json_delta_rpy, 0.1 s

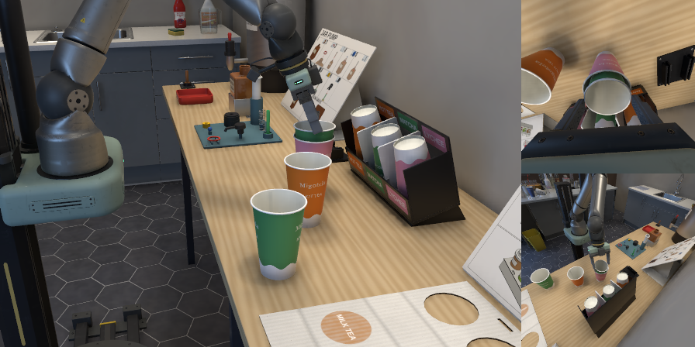R 561 -141 166, 36 -10 -93, 27 96 0, 82. Camera 180 -1163 502, 23 89 -39, 97 -25 0

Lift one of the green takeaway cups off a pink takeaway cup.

{"arm": {"position": {"x": -0.2, "y": 0.0, "z": 22.6}, "rotation": {"roll": 0.0, "pitch": 0.0, "yaw": 0.2}, "grip": 0.73}}
